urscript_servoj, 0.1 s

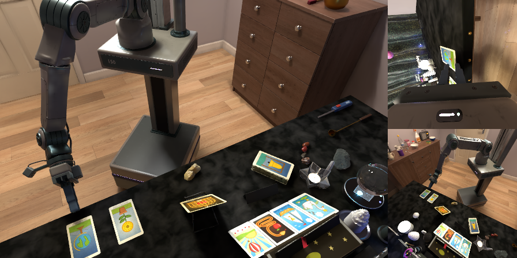R joints -5 73 -11 87 125 55 117, 732 101 28, 63 61 -49, -35 -34 -87, 13. Torso joints 569. Camera 980 528 692, -69 -20 -70, -29 96 0
servoj([-0.0796, 1.2702, -0.1997, 1.5220, 2.1816, 0.9680, 2.0348])
rq_move(225)
set_torso([0.569])

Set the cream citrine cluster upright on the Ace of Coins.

servoj([-0.0767, 1.2705, -0.2003, 1.5238, 2.1776, 0.9711, 2.0347])
